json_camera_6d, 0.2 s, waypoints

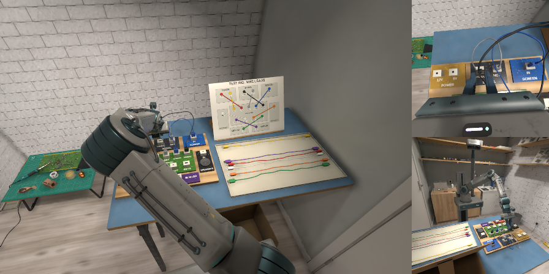R -226 -16 935, -10 22 97, 98 -14 13, 20. Base. Head -16 43. Camera 1550, 0 -73 -68
{"arm": {"position": [-0.226, -0.016, 0.935], "rotation": [-0.162, -0.966, 0.203, 0.982, -0.137, 0.132], "gripper": 0.020}, "base": [0.000, 0.000, 0.000], "head": [-0.281, 0.747]}

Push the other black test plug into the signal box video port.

{"arm": {"position": [-0.233, 0.000, 0.977], "rotation": [-0.163, -0.966, 0.199, 0.981, -0.138, 0.135], "gripper": 0.000}, "base": [0.000, 0.000, 0.000], "head": [-0.281, 0.747]}
